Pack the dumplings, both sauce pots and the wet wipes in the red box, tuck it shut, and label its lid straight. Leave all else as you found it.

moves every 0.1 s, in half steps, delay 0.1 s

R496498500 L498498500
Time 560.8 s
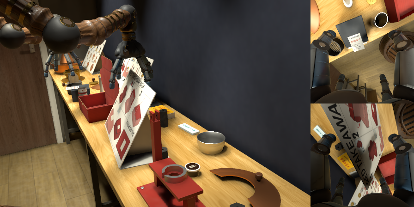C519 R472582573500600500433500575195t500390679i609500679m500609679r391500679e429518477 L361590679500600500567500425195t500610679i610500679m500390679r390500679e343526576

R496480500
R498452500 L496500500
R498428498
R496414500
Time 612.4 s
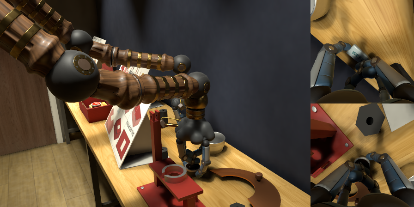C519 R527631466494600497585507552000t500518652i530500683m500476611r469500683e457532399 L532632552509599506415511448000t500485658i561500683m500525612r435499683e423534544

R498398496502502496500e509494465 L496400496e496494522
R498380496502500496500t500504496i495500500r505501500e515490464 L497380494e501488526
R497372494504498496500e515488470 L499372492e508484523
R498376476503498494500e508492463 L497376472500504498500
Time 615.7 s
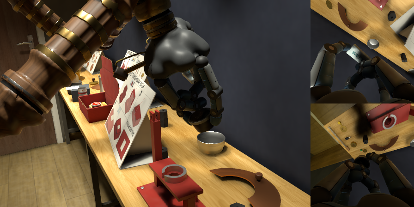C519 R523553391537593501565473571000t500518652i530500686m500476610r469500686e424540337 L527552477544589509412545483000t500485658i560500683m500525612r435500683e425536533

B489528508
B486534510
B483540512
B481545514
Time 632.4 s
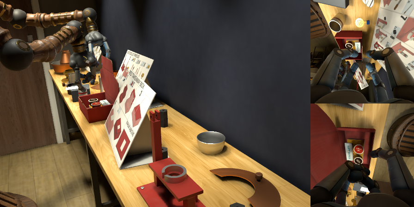C519 R411595611506599513404502530000t500518652i545500679m500476610r455500679e380535501 L419578663518591463536529589042t500531679i531500679m500469679r469500679e301513690

hold
Rt500503497
Rt500503498
R500498496t500483514i484500500m500518543r516500500 L498502496t500497500i497500500m500503500r503500500
R503490486504500500500t500458524i486500500m500554568r514500500 L500518496t500495500i496500500m500505500r504500500
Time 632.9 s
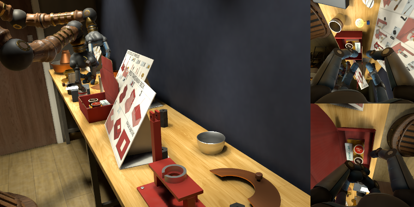C519 R411595611506599513404502530000t500517653i545500679m500476610r455500679e380535501 L419578663518591463536529589042t500531679i531500679m500469679r469500679e301513690

R507480473510500499500t500457521 L500534496i496500500r505500500
R512470459514500501500t500477509m500544536 L498540496t500495500i495500500m500505500r505500500
R517462448518500500500t500489504 L498536496t500495500i495500500m500505500r505500500e509504491
R520456440520500500500t500496501m500506503 L498522498t500495500i495500500m500505500r505500500
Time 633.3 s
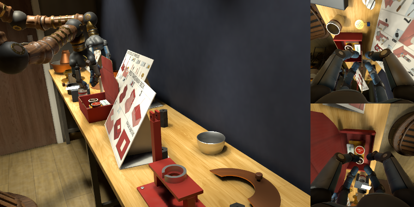C519 R413591606506598519405500530032t500473678i531500679m500525676r469500679e378537493 L419585663517591463536529588031t500525679i526500679m500474679r474500679e302515688

R522452436522500500500 L498506500t500495500i495500500m500505500r505500500
R526454439522500500500 L498502498t500495500i495500500m500505500r505500500
R531458445520498498500 L498502498t500495500i495500500m500506500r505500500
R534466458516498498500 L498502500t500495500i495500500m500506500r506500500
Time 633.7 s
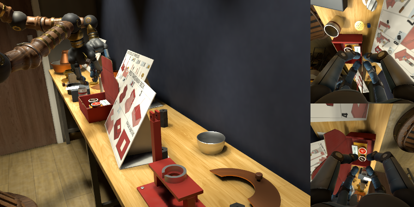C519 R417583595507594533405497530041t500469679i531500679m500530679r469500679e369541477 L419588663518591463536529589020t500519679i521500679m500479679r479500679e302516688

R537476472514498499500 L498502500t500495500i495500500m500506500r506500500
R539486486510498499500 Lt500495500i494500500m500506500r506500500
R537492492506498499500 Lt500500499i494500499m500501499r506500499
R532494499504498500500 Lt500498498i497500498m500505497r504500498
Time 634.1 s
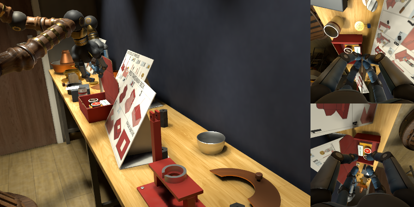C519 R427576587508589545404495527041t500469679i531500679m500531679r469500679e366540471 L419589663518591463536529589008t500513680i515500680m500486680r486500680e302516688

R530496501504500498500 L496500498502500498500t500494497i492500495m499510494r508500495
R530496503504500498500 L485502493507500489500t500490495i488501492m499514492r512500492
R526500503504498498500 L473502489510500481500i487501492m499515492r513500492
R521504506 L464504483511500473500
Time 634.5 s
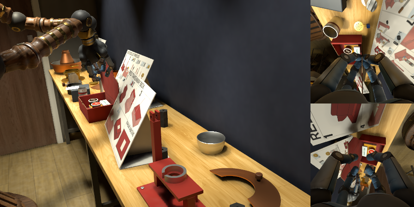C519 R435575587508588547404494526041t500469679i531500679m500531679r469500679e370538471 L418589663521591465537526589005t500512678i513499678m501487679r488500679e299518688

R515510511 L462504484513500471500
R507514513 L466506485512500475500m499513493r513499493
R503516512 L475506486508500479500i488502493
R503514510 L487504491505500489500
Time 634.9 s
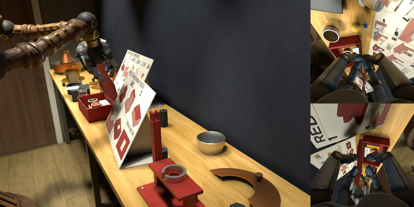C519 R438577590508587548403494525041t500469679i531500679m500531679r469500679e372537473 L412590660539588474540509591004t500512678i513499678m500488679r488501679e280528687

R501514508
Lm500512493r513497492
R498500500502500500500
L498500496
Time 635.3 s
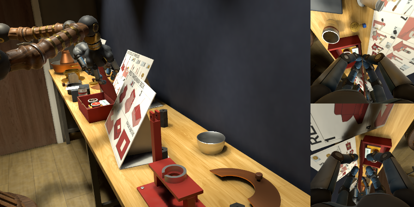C519 R439580592508587548403495525041t500469679i531500679m500531679r469500679e372538475 L411590659543587476541505591004t500512678i513499678m500488679r488501679e276531686

Li489503493
hold
hold
R496498500
hold
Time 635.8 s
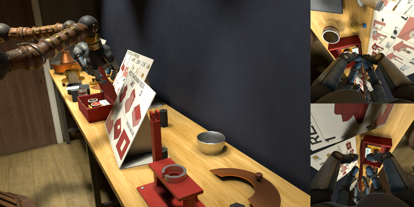C519 R439580592508587549403495525041t500469679i531500679m500531679r469500679e372538475 L410590659543587476541506591004t500512678i513500678m500489678r488501678e276531686

hold
R498500500t500502500i499500500m500499500r501500500 L496500496500500498500t500491495i488504493r513496492
R500516502502496496500t500506500i495500500m500494500r505500500 L489502495502498496500
R504534504503492494500i495500500 L483502492504496496500
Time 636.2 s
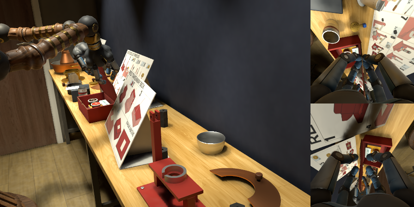C519 R439581592508587549403495525040t500471679i530500679m500530679r469500679e372538475 L410590659544587476540505591004t500512678i513500678m500489678r488501678e275531686

R504542502503494494500t500506500i494500500m500494500r505500500 L481502490503494494500
R504538502t500506500i494500500m500494500r505500500 L481502492503496494500
R504524502502500496500t500506500i494500500m500494500r505500500 L487502493
R502510500t500506500i494500500m500494500r506500500 L496500496500498500500i488505493r513495492
